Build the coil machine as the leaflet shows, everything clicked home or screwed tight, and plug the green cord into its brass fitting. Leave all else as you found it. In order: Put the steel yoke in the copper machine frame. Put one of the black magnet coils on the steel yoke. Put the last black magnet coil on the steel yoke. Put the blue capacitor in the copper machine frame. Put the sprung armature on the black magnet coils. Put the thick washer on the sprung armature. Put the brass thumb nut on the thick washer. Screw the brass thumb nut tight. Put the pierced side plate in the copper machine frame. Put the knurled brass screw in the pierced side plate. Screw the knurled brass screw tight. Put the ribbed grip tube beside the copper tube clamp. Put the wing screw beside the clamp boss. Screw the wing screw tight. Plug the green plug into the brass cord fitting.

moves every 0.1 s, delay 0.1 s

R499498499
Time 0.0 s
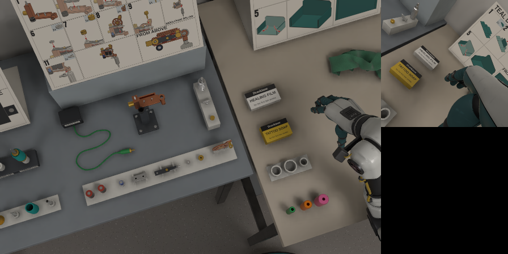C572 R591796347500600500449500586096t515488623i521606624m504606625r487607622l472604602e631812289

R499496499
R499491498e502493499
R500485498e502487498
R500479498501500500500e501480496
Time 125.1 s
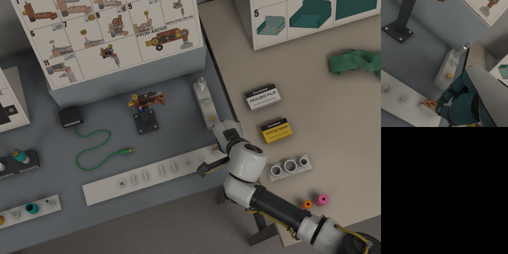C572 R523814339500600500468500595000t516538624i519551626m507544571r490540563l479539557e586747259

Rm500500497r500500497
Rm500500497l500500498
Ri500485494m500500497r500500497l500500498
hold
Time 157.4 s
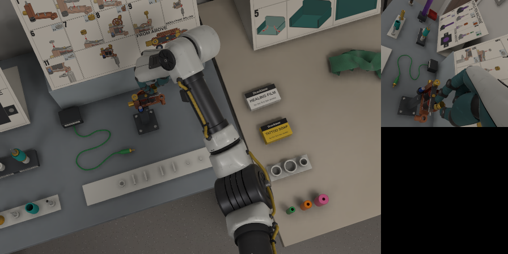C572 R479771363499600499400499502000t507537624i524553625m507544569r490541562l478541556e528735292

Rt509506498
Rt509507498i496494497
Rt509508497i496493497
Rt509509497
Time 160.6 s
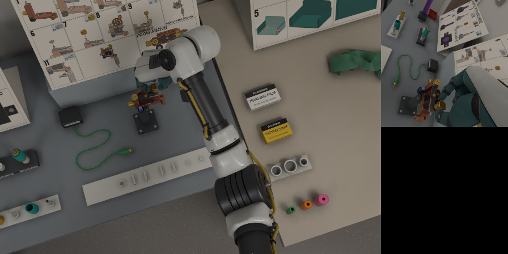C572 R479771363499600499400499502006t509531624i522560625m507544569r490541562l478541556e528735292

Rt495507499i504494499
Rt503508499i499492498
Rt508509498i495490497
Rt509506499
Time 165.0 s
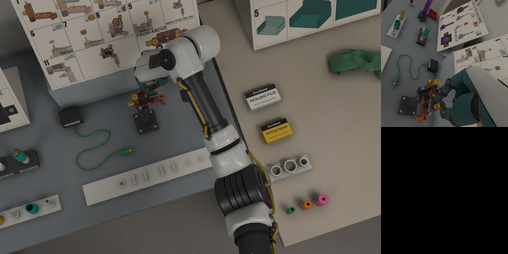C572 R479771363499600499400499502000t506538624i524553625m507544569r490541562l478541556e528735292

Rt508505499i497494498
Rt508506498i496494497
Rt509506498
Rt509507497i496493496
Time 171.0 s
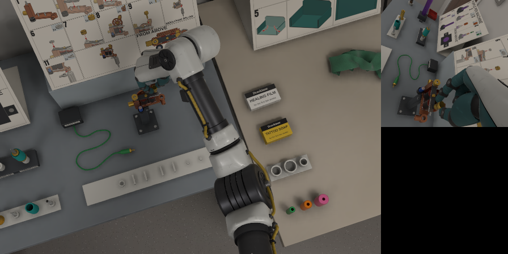C572 R479771363499600499400499502000t507537624i523554625m507544569r490541562l478541556e528735292

Rt508507498i497494497
Rt509508498i497493497
Rt509508497i497492497
Rt508509497i497492497
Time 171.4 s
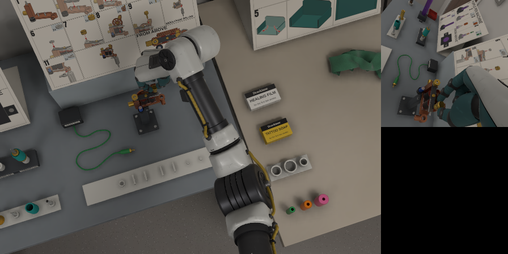C572 R479771363499600499400499502001t511535625i519556625m507544569r490541562l478541556e528735292

Rt507510497
Rt504500500i499500500
Rt502498500i499503500
Rt502496499i500505499
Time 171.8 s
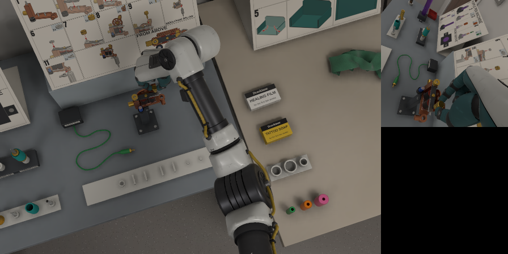C572 R479771363499600499400499502004t515532625i516558626m507544569r490541562l478541556e528735292

Rt500497499i501504499
Rt495498500i505502500
Rt490502500i509498500
Rt488505500i510495500
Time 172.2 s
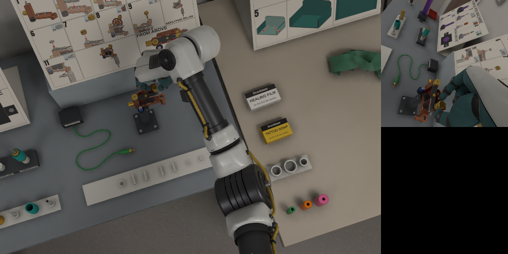C572 R479772363499600499400499502008t511530624i521561625m507544569r490541562l478541556e528735292

Rt493507500i507494500
Rt500508499i501493499
Rt506509499i496490498
Rt508509498i494490497
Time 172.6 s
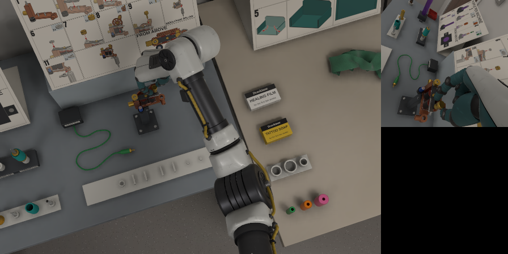C572 R479771363499600499400499502000t506538624i526553624m507544569r490541562l478541556e528735292

Rt508505499i496494498
hold
Rt508505499i497495498
Rt509506498i497494497
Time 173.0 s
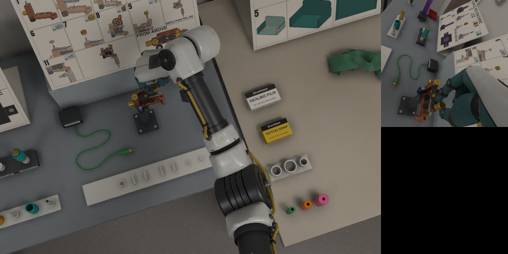C572 R479771363499600499400499502000t507537624i523554625m507544569r490541562l478541556e528735292

Rt509507498i496494497
Ri496493497
Rt509509497
hold
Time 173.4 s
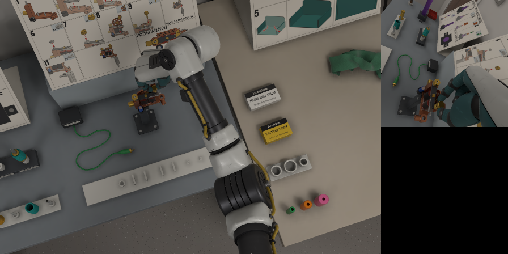C572 R479771363499600499400499502001t512534624i518556625m507544569r490541562l478541556e528735292

Ri500491497
Rt502499500i499502500
Rt502496500i499505500
Rt501496500
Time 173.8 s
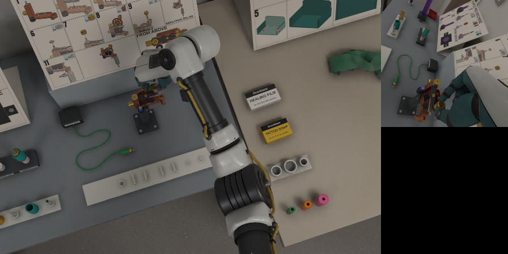C572 R479771363499600499400499502005t515532624i516559625m507544569r490541562l478541556e528735292

Rt497497500i503503500
Rt491501500i507499500
Rt488504500i510496500
Rt490506499i509494499
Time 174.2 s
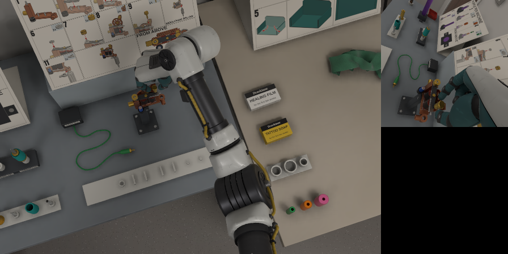C572 R479771363499600499400499502006t508531624i523560626m507544569r490541562l478541556e528735292

Rt497507499i503494499
Rt504509499i498492498
Rt508510499i494490498
Rt509506500i496493499
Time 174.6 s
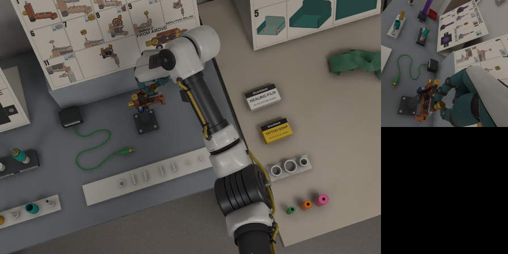C572 R479771363499600499400499502000t506538624i525553625m507544569r490541562l478541556e528735292

Ri497494498
Rt508505499i497494497
Rt509506498
Ri496494497
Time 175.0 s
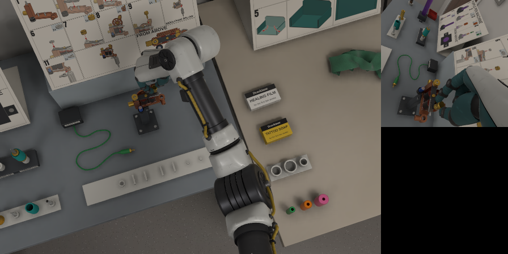C572 R479771363499600499400499502000t507537624i522554625m507544569r490541562l478541556e528735292

Rt510507498
Rt510508498i496493497
Rt510508497
Rt510509497
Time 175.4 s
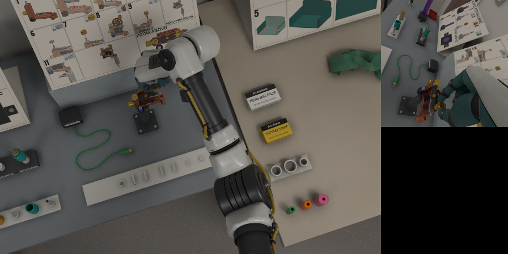C572 R479771363499600499400499502000t508535624i517556625m507544569r490541562l478541556e528735292

Rt508509497
Rt507503499i500497498
Rt506496500i499504500
Rt506494500i499506500
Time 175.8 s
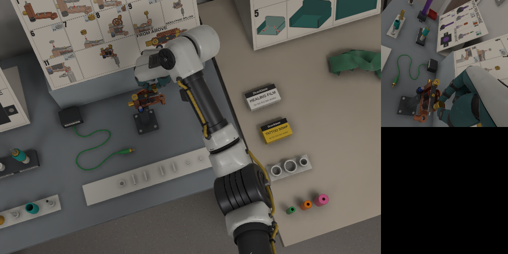C572 R479772364499600499400499502003t512533624i516557625m507544569r490541562l478541556e528735292

hold
Rt501498500
Rt499499500
Ri501500500
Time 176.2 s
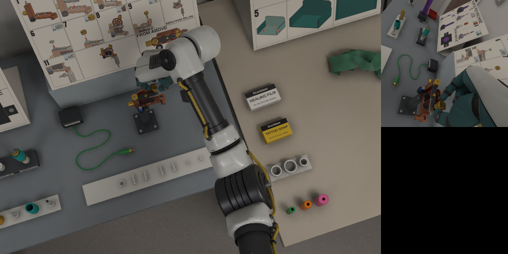C572 R479771363499600499400499502009t516529624i515562625m507544569r490541562l478541556e528735292

Rt500501500i500501500m500500501
Rm500500502r500500502l501499503
Rt500501501
Rm499500502r500500502l501499503
R500491498m499500502r500500502
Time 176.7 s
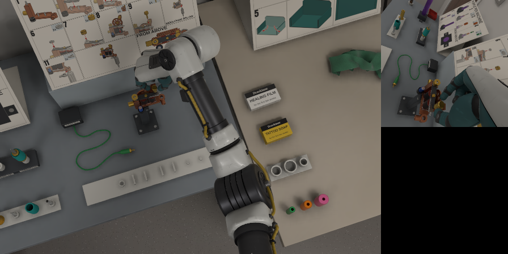C572 R479771363499600499400499502009t516530624i516563625m507544571r490541564l479540558e528735292

R501484498t499496500i499505500
R502479499500503501500t499492500i499509500m500500502r500499501
R505482500499505502500r500499501
R509489501498510504500
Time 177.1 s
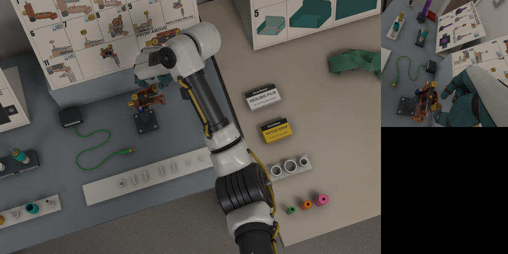C572 R479766363498600498400498505017t515525625i515569625m506544573r490541565l479539559e530734292

R513494503498514506500i500501500m500499501
R516499504497517507500
R517500505497518508500
R517501504496518508500
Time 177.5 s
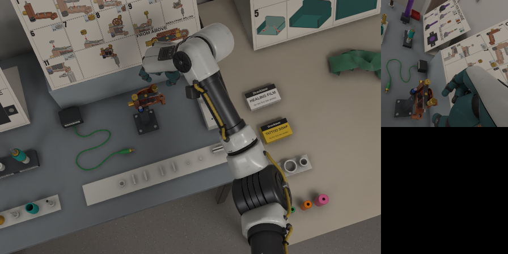C572 R484765365490599496403491524020t514522625i515571625m506543574r490540566l479539559e543736291

R516501504496518508500
R516502504496518508500
R516503504497519508500
R517504503497518508500
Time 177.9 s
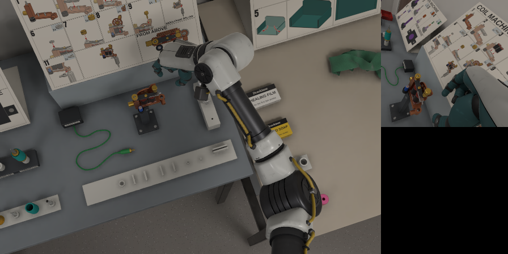C572 R490766368478597495414483548020t514522625i515571625m506543574r490540566l479539559e557736288

R517505503497518508500
R517506503496518508500
R516508502496518508500
R516510502496519507500
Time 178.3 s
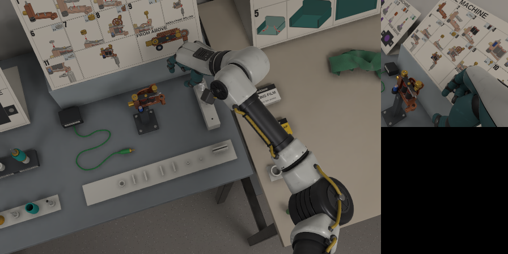C572 R496769370466594497430478568020t514522625i515571625m506543574r490540566l479539559e570733284

R516512502497519507500
R516512502497519507500
R516513501497518508500
R516515501496518508500
